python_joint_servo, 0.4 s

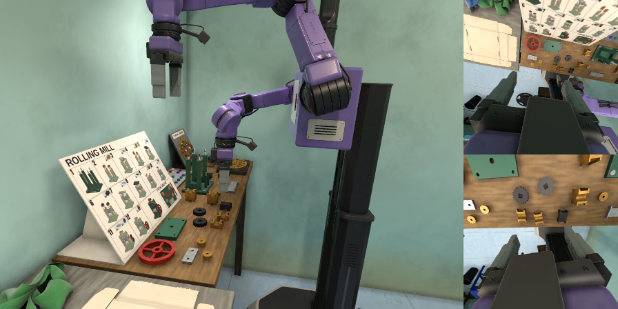R joints 77 -11 86 81 44 105 -129, 349 171 136, 0 -1 -100, 16 -99 1, 94. L joints 161 -16 -31 97 51 -89 -7, 470 352 426, 0 0 -100, 0 -100 0, 94. Torso joints 823. Base. Camera 214 1000 452, 13 -96 -25, -99 -15 4
right.servo_j([1.337, -0.193, 1.496, 1.422, 0.769, 1.838, -2.247])
right.gripper.move(0.094)
left.servo_j([2.801, -0.286, -0.549, 1.699, 0.886, -1.557, -0.126])
left.gripper.move(0.094)
torso.move(0.823)
base.move(0.000, 0.000, 0.000)

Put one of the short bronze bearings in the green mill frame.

right.servo_j([1.321, -0.203, 1.499, 1.417, 0.753, 1.834, -2.241])
